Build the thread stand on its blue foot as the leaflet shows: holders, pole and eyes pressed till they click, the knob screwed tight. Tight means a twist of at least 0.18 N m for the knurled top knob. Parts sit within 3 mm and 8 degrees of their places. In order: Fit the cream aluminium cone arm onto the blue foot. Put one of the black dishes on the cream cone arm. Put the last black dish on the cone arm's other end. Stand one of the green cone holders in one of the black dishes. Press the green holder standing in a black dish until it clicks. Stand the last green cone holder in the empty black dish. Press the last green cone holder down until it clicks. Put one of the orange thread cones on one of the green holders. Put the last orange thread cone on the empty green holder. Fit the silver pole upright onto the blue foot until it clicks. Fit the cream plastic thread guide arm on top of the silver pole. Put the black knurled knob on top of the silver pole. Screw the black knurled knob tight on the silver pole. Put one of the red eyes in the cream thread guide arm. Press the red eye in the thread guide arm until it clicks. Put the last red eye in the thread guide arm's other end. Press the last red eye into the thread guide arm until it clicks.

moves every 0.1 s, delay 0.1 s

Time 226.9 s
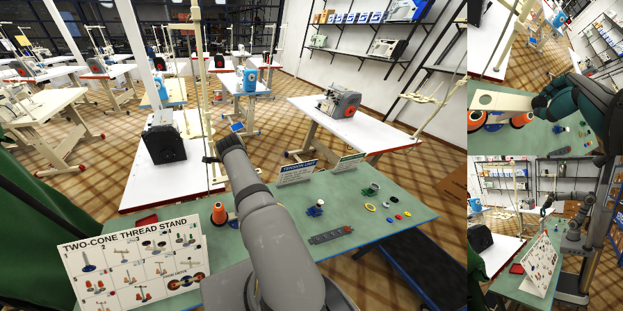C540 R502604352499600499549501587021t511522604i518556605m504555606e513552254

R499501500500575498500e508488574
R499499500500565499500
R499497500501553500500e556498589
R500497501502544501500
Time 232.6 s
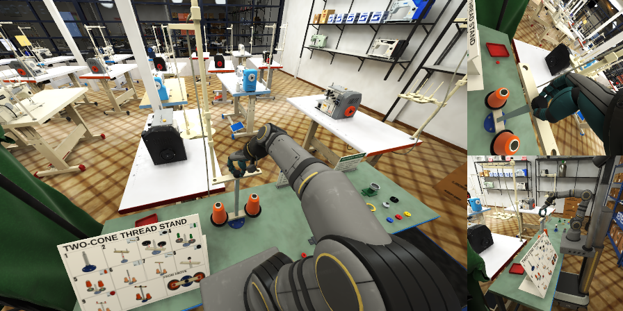C540 R502604351500600498436502577022t510521604i518555605m503555605e534551256

R500499500502576500500
R500499500501576499500
R500499500501576499500e448502504
R500499500501576498500
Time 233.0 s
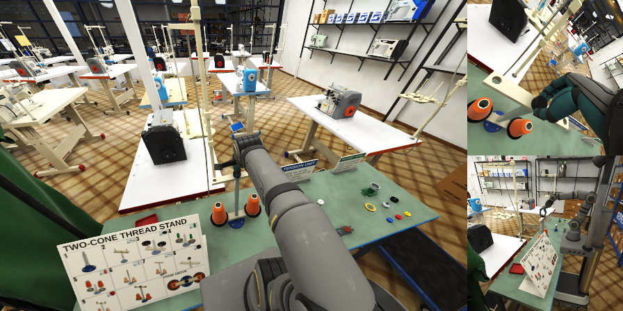C540 R502604351499600499511502599022t511521604i517556606m504556605e520553250

R500500500501577498500
R499500500500577498500
R499500500500576499500
R499498499501571500500
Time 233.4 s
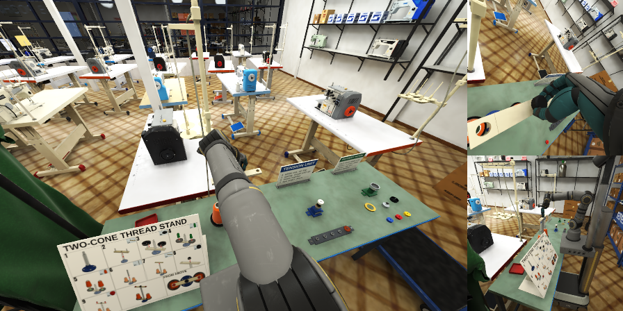C540 R502604352500600499580501560022t511521604i517556606m504555605e513550265

R499498500501566500500e552503599
R499498500501554499500
R499499500500536498500
hold
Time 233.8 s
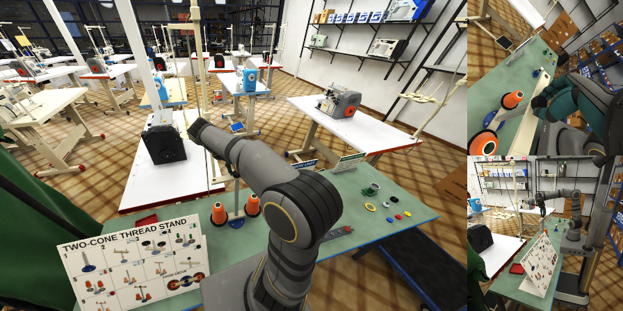C540 R502604351499600501600501497022t511521604i517556606m504556606e525551290

hold
hold
hold
hold
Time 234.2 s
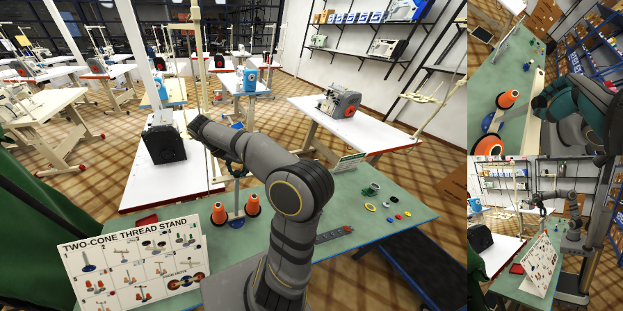C540 R502604352501600501599499487022t511521604i517556606m504556606e526552293

R500500500500500500500t507525491i500479492
hold
hold
hold
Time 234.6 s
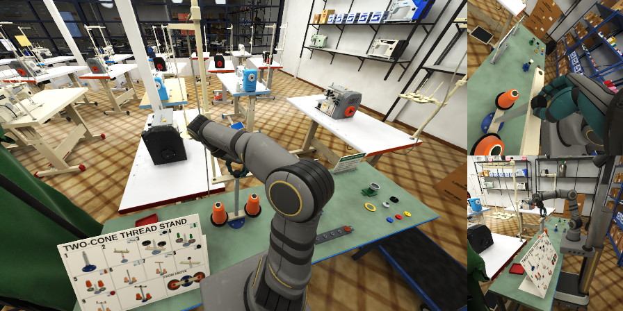C540 R503604352501600501599499487021t512521604i520555606m504555605e526552293

hold
R500500501500500500500
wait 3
R500499502499497501500t505522493i496482493m500491496
R499498502498491501500t502509498i498492498m500496499
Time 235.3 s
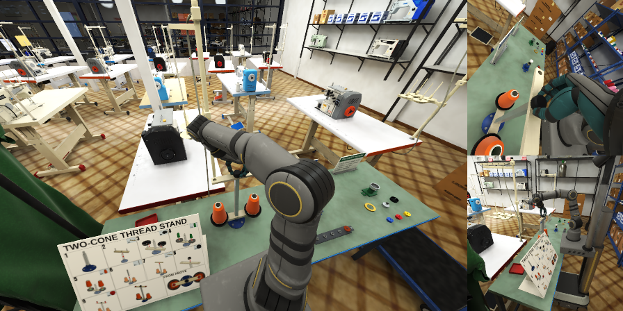C540 R503604352501600502599499487021t512521604i520556606m504555605e526552292

R499497501498476501500t500499500i501500500m500501500
R499497501498459501500t500499500i501501500m500501500
R499498500499444500500t500498500i501501500m500501500e454495413
R499498501500435500500t500498500i501501500m500502500
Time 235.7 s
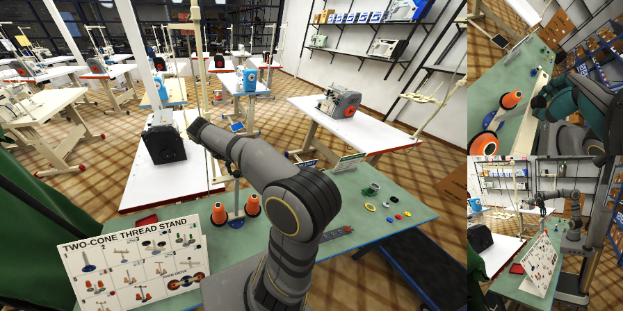C540 R502604351499600500598501521026t512519604i520559606m504557606e520549278

R500498501501432500500t500496500i501503500m500504500
R501496502501430500500t500496500i499506499m500507499
R501496502501429500500m500506499
R501497501502429500500i497502499m500503499
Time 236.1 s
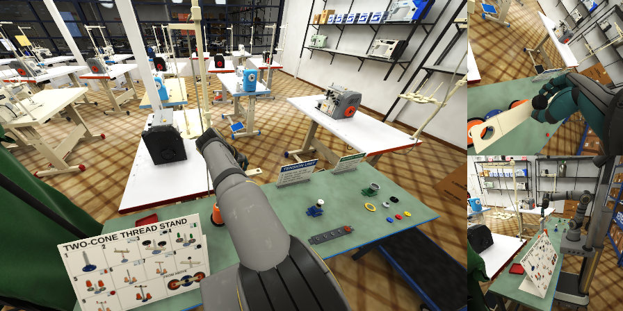C540 R502604352500600499559501581035t512516604i520564606m504564605e514552255

R501498501501429501500
R501499502501430501500m500499500
R502499502501430500500i499499500
R502500503502430500500
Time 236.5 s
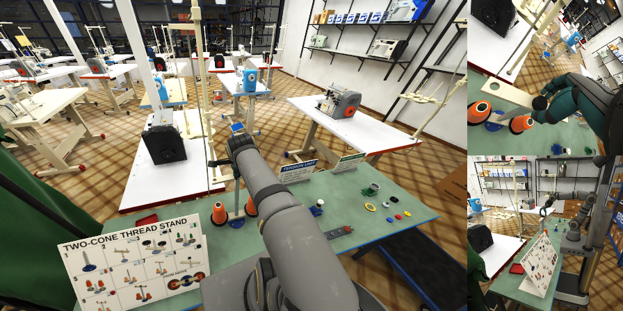C540 R502603351499600498487502599036t512515604i518564605m504564605e527552250

R502500502502430500500
R501501502501430500500
R501501502501430500500
R501500503501429501500
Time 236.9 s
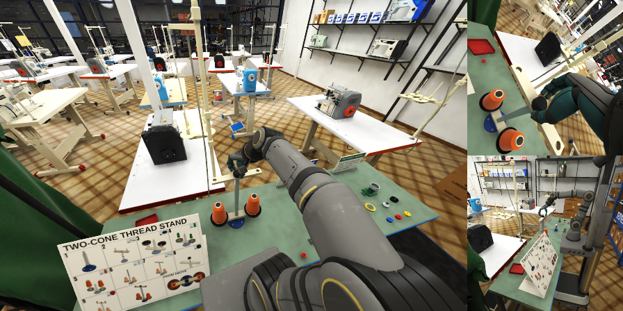C540 R502603351501600498423501564036t512515604i518563605m504564605e536551261

R501499503501429501500
R501499502501429501500
R500500502501429501500
R500501501501429501500
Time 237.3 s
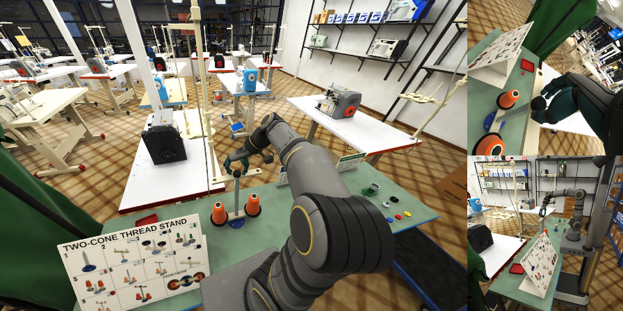C540 R502603352501600499400501494036t512515604i518563605m504564605e527549279

R499501501500429501500
R500502500499431501500
R500501500499447501500
R500501500499467501500
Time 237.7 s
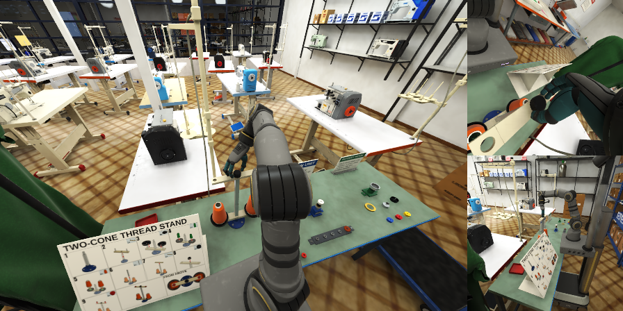C540 R502604352501600501429501430036t512515604i518563605m504564605e516553294

hold
hold
hold
hold
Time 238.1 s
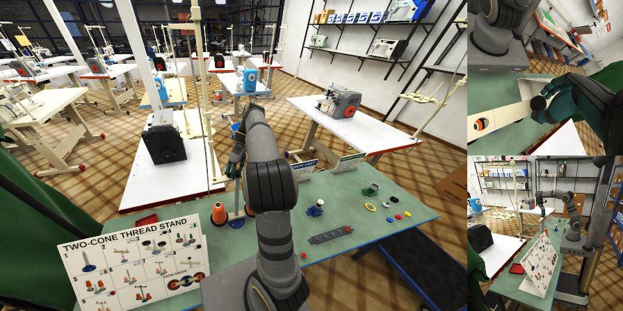C540 R502604351500600500439500421036t512515604i518563605m504564605e515554296

R500500501500502500500t501501500i500499500m500499500
R500500501500505500500t501505500i500495500m500495500
R501500501500509500500
R501499500500515500500t500504500i500495500m500495500
R501500500500531500500t500499500i500495500m500495500
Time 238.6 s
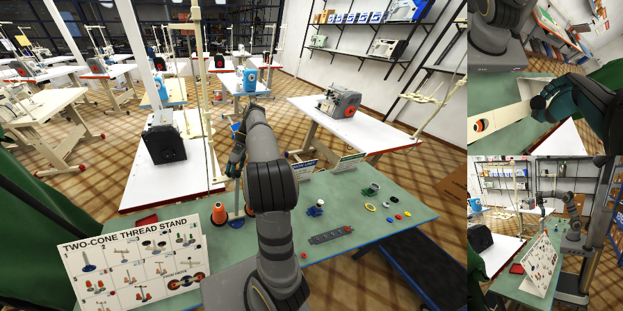C540 R502604352500600500435500424028t513518604i518559605m504559605e516554295

R500499500500548500500i500495500
R500500500500561500500i500501500m500495500
R501499500500568501500m500495500
R501499501500570501500t500501500i500498500m499500500
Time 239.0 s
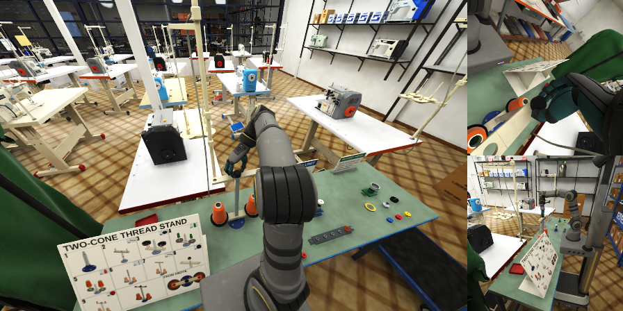C540 R502604352501600500407501464027t512517604i518557605m504555605e523550284

R501499500500571501500t501512498i500490498m500497498
R501500501500571501500t502522494i499484495m500494496
R501499501500571501500t503528491i499481493m500490496
R501499501501572501500t505526491i499483494m500489496
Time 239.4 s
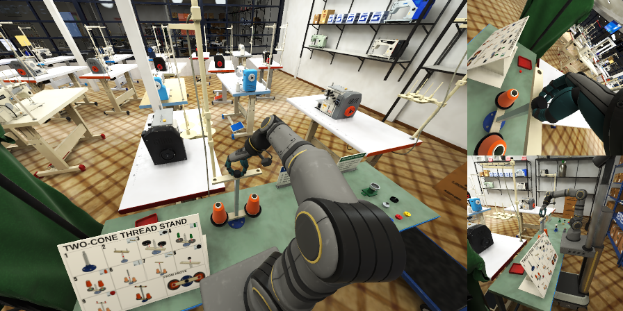C540 R502604351501600499408501538022t510520604i518554605m504556605e536550266

R501498502502570500500t507526491i499483494m500488496
R501498502502558500500t509525492
R501498502502544500500t511525491m501487495
R501500501500497500500t513525492
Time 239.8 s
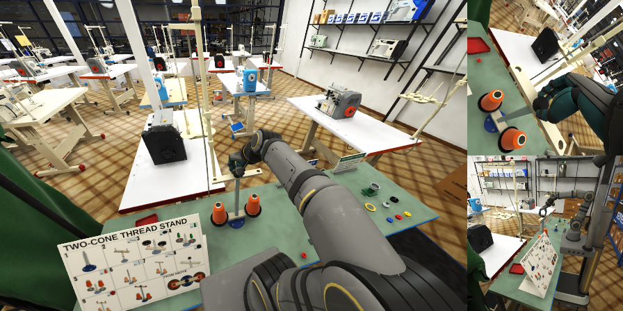C540 R502604351500600499453501588020t505522603i520552605m503557605e534552253

Rt515525491
Rt516525491
hold
hold
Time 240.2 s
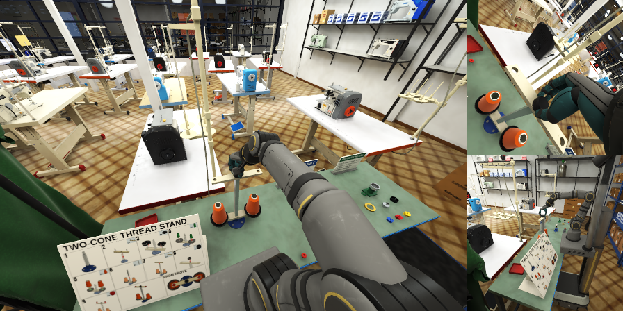C540 R502604351500600499446501584020t508521604i520553605m504556605e535552255

Rt514526490i496483493
hold
hold
R501500501500504500500t514529488i499481492m500487495
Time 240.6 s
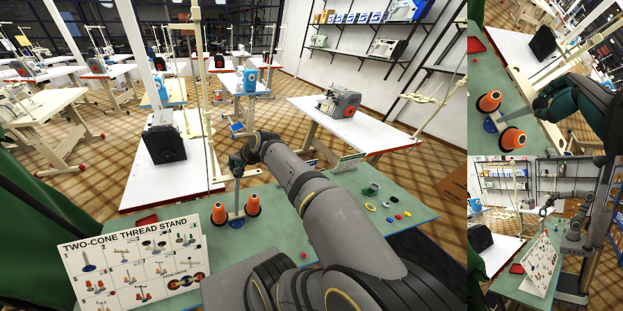C540 R502604351500600499445501584021t509521604i518554605m503556605e536552255

R502500501500508500500t514530488
R501500501500511500500
R501500501500511500500t514530487i496480491
R500500500500508500500
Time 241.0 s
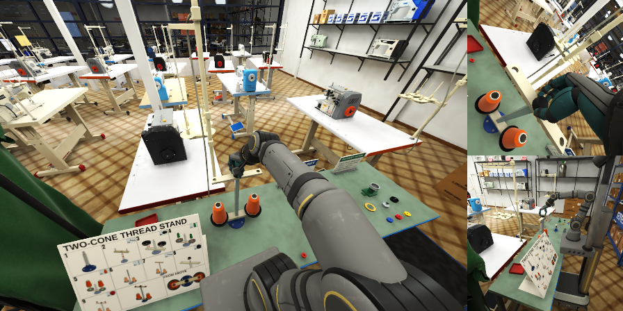C540 R502604351500600499451501587020t510521604i521553605m503556605e534552254

hold
R502500501t515530487i500481492
Rt507527489
Rt493515493m502490496
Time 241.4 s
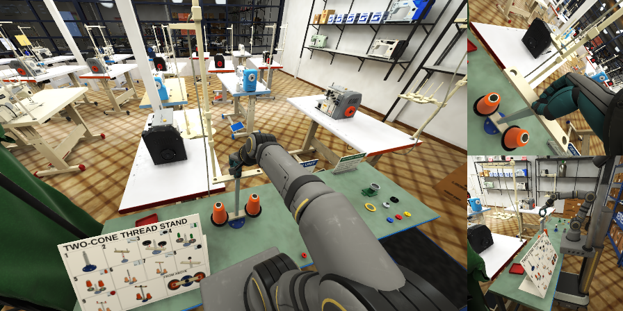C540 R501604351499600499455500589000t525541597i516550604m502553605e535552254

Rt492501501
Ri500486494
R502499499500500500500
hold
Rt493504499i500482493m501488496
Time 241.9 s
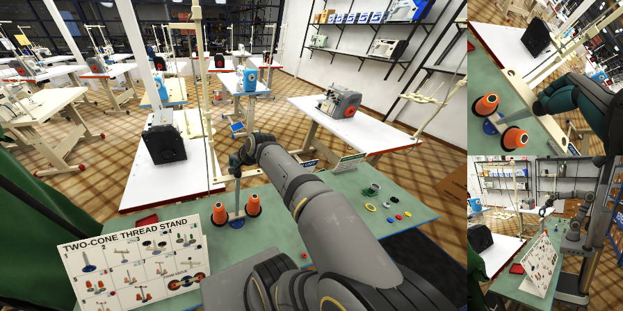C540 R501604352499600499456500590000t523546595i517549604m503552604e534552254

Ri500481493m501487496
Rt495504499i500481492
R506499497500498500500t494499501i503487494m501493497
R507499495499495500500t492484506i501501499m500504499
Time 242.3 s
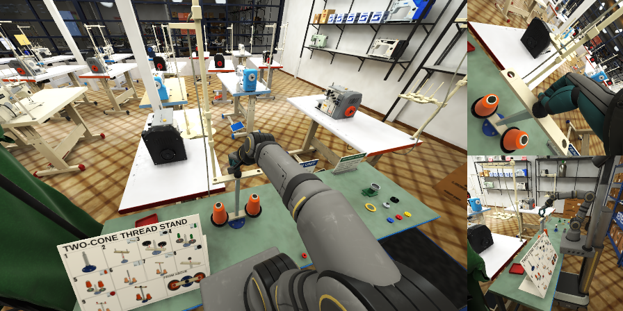C540 R501604352499600499456500590000t523546596i517546604m503550605e534552254

R506499495499479499500t490472508i500515501m500512500
R506499496500460499500t490468507i500517501m500513500
R507499499501459499500t487464507i500516500m500511500
R507501502501470500500t486465505i500507500m500505500
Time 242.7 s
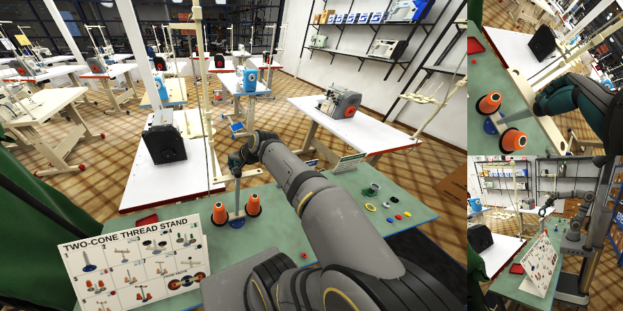C540 R502603351500600499436501577016t523533600i518561605m503562605e538551259

Rt485474500i500501500m500501500
Rt497498500
Rt502508500m500499500
Rt505511501
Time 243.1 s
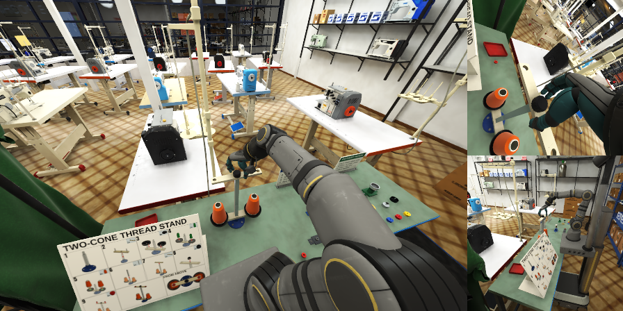C540 R502604352500600500423500563046t509505604i518564605m503564605e537551261

Rt503507500
hold
hold
hold
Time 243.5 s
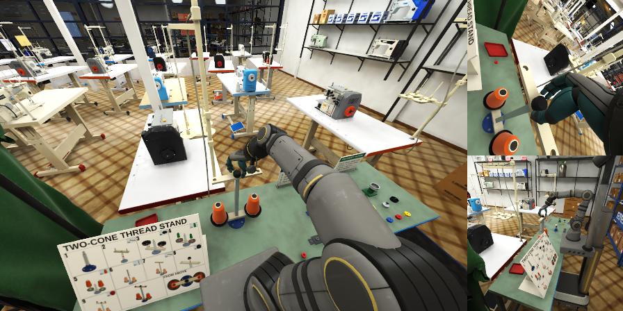C540 R502604352500600500422500563036t513515604i518564605m503564605e537551261

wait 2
R500501501t500503500i500496500m500496500
Rt500504500i500495500
Rm500496500
Rt500504500i500495500m500496500
Ri500495500m500496500
R500500501500501500500t500501500m500496500
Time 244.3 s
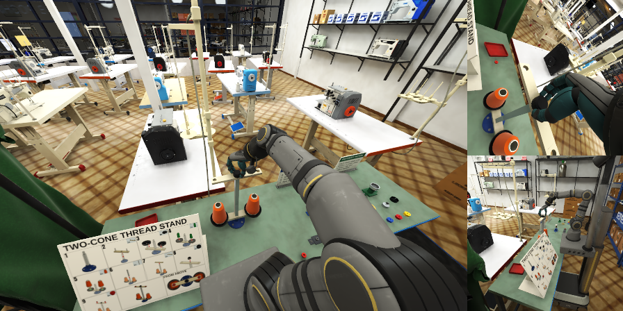C540 R502604352500600500422500563027t513518604i518558605m503558605e537551261

R500500501500506500500t500499500i500501500m500496500
R500500501500512500500t500505499i500496499m500499500
R500500500500516500500t502518496i499489497m500496499
R500500500500518500500t502524493i499485495m500494497
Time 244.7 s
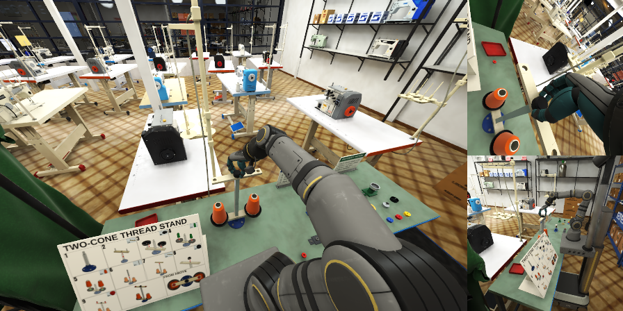C540 R502604352500600500427500568025t512519604i518556605m503557605e537551259

R500500501500518500500m500493497
R500500501500517500500t504523493i499485495m500491497
R501499501500515500500t505525491i499483494m501490496
R501499501500513500500t507528489i499482493m501489496
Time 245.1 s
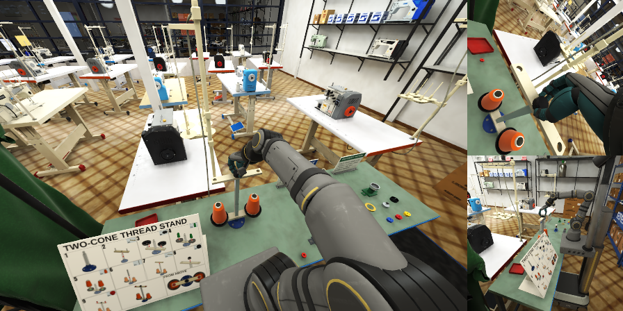C540 R502604351500600500441500581022t509521604i518554605m503557605e536552256

Rt508531487i499480492m501488495
Rt509530488
hold
Rt510530488m500487495
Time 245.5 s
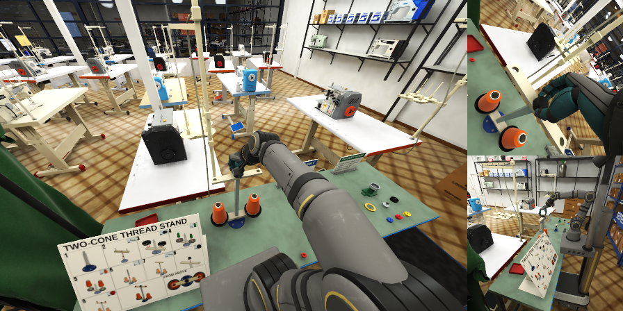C540 R502604351500600500448500586021t509522604i520553605m504557605e535552255

hold
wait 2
R501500501500507500500t511530487
R501500501500512500500
R501500501500517500500
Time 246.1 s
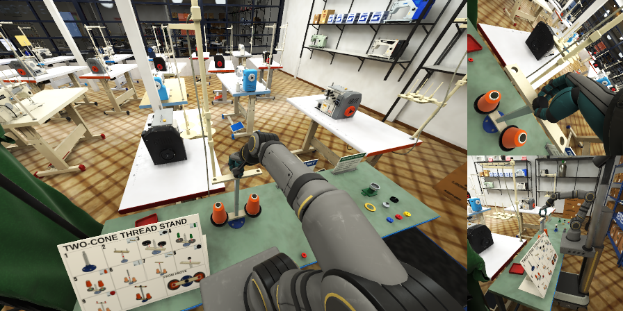C540 R502604351500600500452500588020t509522604i520553605m504557605e535552254

R501499501500518500500
R501499501500514500500t513530487
R501500501500509500500
Rt516530487
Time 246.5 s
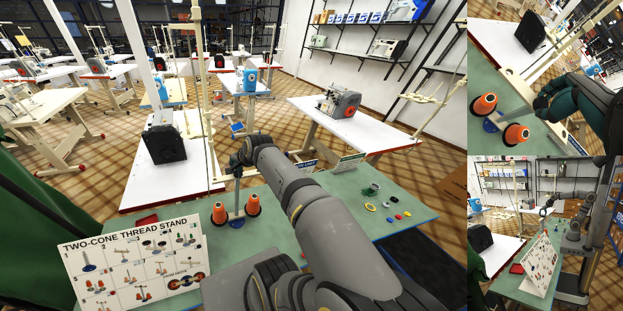C540 R502604351500600500466500594020t507522604i521553605m504557605e532552252

hold
hold
Rt517531486i496481492
hold
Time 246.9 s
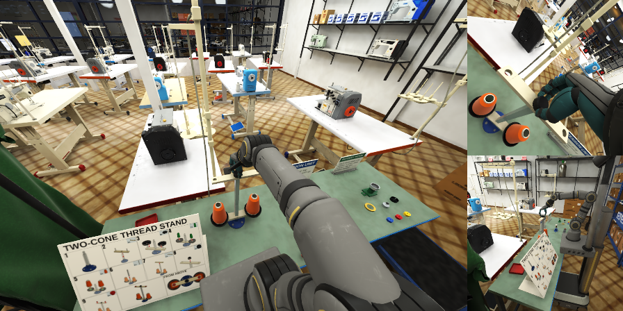C540 R502604351500600500467500594020t507522604i520553605m504557605e532552252

hold
Rt518531486
hold
hold
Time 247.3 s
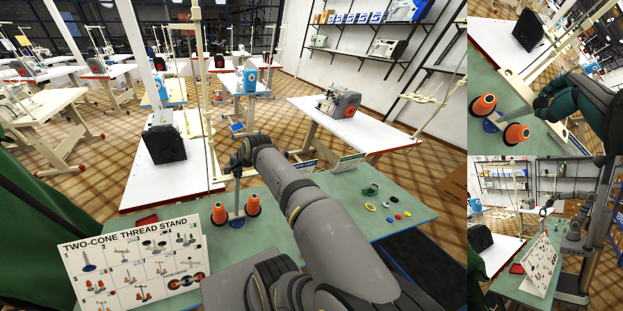C540 R502604351500600500467500594021t509522604i519554605m504557605e532552252

Rt510517496i498490497m500493498
Rt489494501i501502500m501500500
R505499499t486480506i501505501m500503501
Rt486480506i501506501m500504501
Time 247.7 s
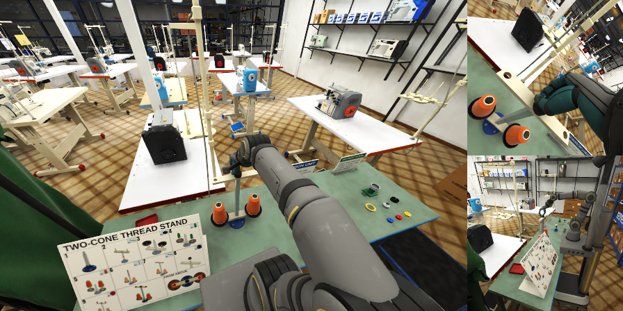C540 R501604352500600500468500595003t524538599i519552604m504556605e533552252

Rt487480505m500504500
Rt487480504i501504500m500504500
Rt488475503i500508500m500507499
Rt486474503i499508500m500505500
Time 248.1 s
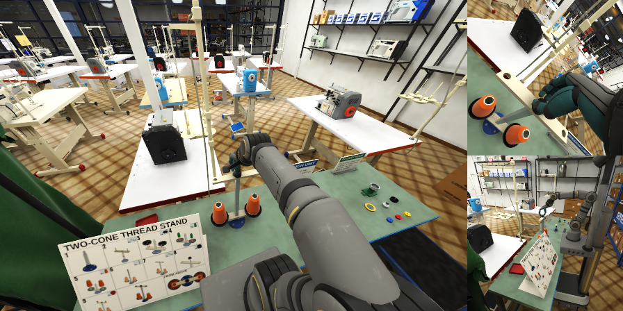C540 R502604352500600500468500595025t518522603i520558605m504562605e532552252

Rt487481500m500503500
Rt498498500
Rt503506500i499501500
Rt505508501
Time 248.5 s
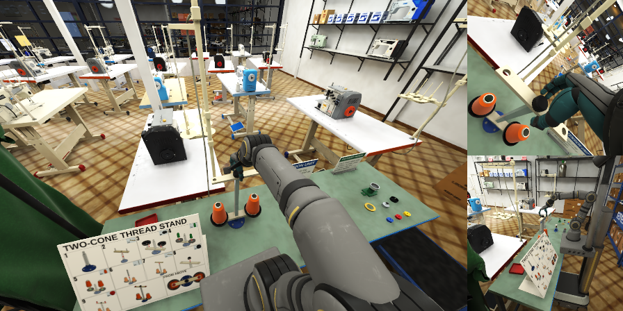C540 R502604352500600500468500595043t510509604i518564605m504565605e532552252

hold
hold
hold
hold
R500492501t500494500i500506500m500506500
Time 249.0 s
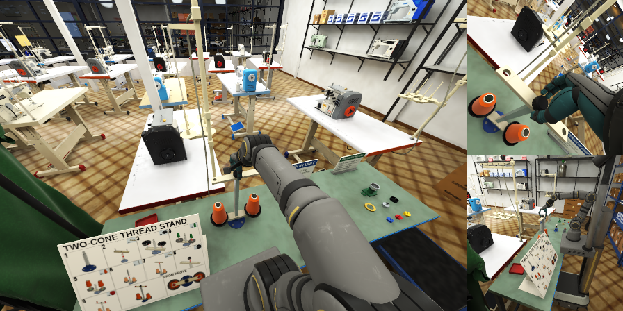C540 R502604352500600500468500595037t513514605i518564605m504565605e532552252

R500484501i500507500
R500474501
R500470501
R500476501
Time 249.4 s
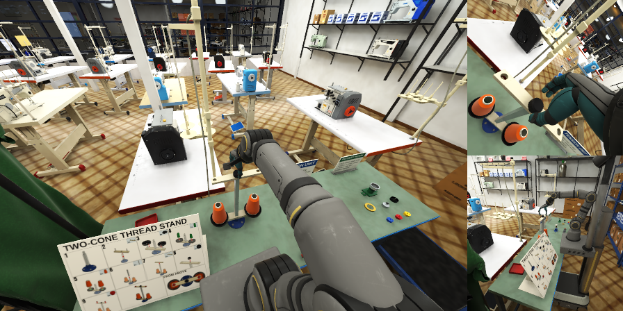C540 R502598352500600500468500595049t512509605i518571605m504570605e532552252

hold
hold
hold
hold
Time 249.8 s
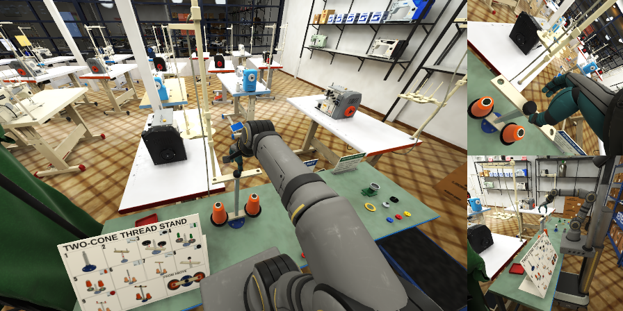C540 R502594352500600500468500595049t512508605i518571605m504570605e532552252

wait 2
Rt500495500i499505501m500490496
Rt500489500i497512500m500475484
Rt501484499i496516499m501469468
Rt500485498i496513498m502477465
hold
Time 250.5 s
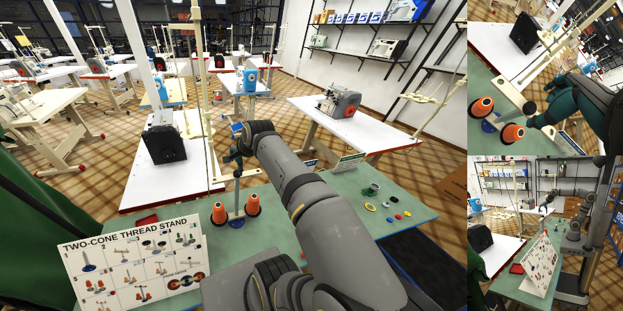C540 R502594352500600500468500595055t513496605i515585605m504542582e532552252

hold
Rm500499495
Rm500500496
B501504500
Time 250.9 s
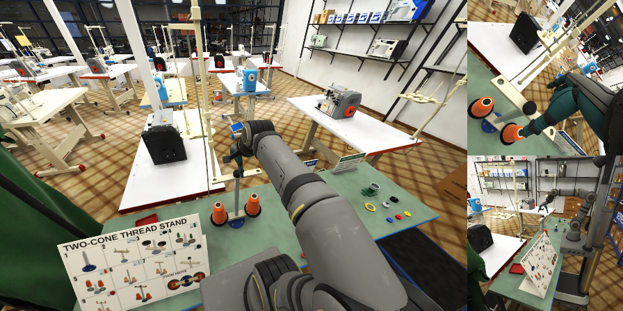C540 R502594352500600500468500595061t512489603i513589604m505536565e532552252

B502516500
B503532500
B505545500
B506551499
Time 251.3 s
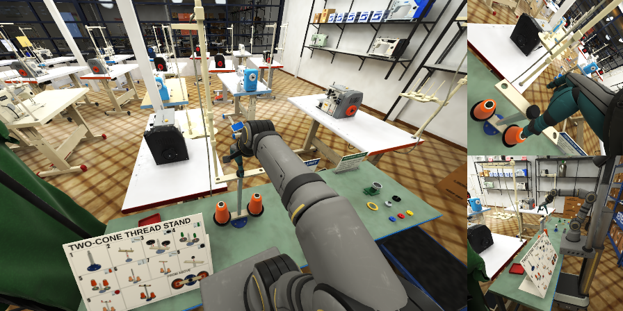C540 R502595351500600500468500595061t512489603i513589604m505537562e528552251

R499500501 B506551499
B505543500
B503529500
B501513500
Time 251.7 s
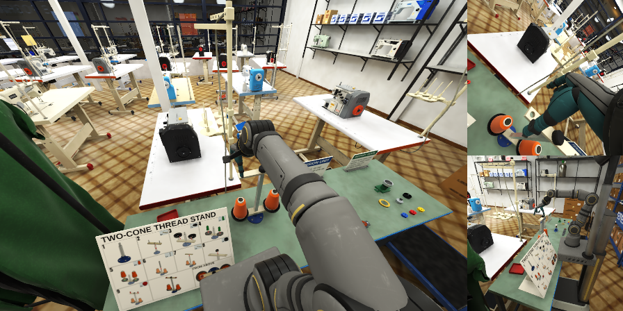C540 R502594352500600500468500595061t512489603i513589604m505537562e532552252

hold
hold
hold
hold
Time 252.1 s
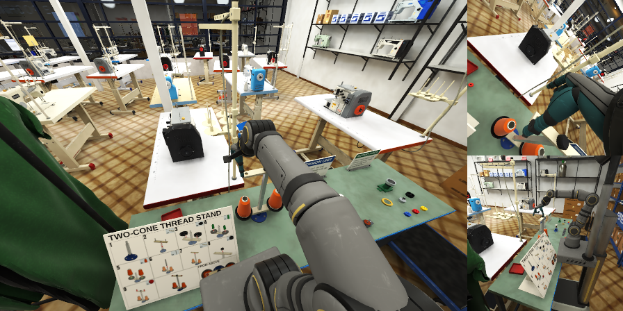C540 R502594352500600500468500595061t512489603i513589604m505537562e531552252

hold
hold
R492508507500495500500t500508502i500497501
R482516513500490500500t501514502i500492502
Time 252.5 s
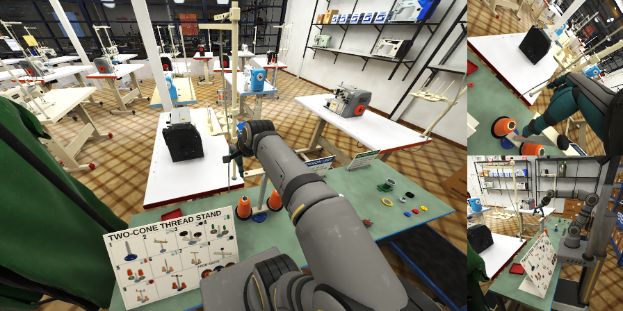C540 R502595352500600500467500594060t512490603i513589604m505537562e532552252

R472526521500483500500t501516501i500489501
R465531526500479500500t500511500i500488500
R461536529500476500500t500503500i500495500
R459539528500475500500t500501500i500495500
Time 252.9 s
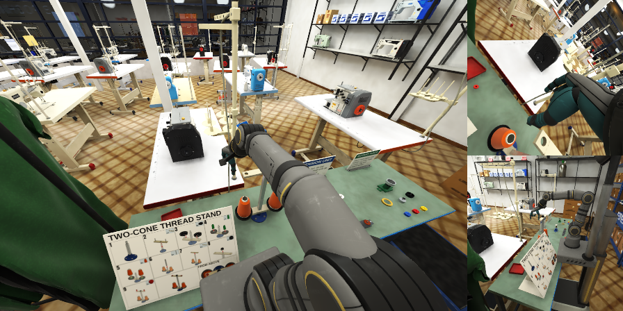C540 R492603359500600499449501586038t513505605i513576605m505537562e530549263

R458543526501475501500
R458546522501475501500
R461548515501475501500
R464549509501475500500
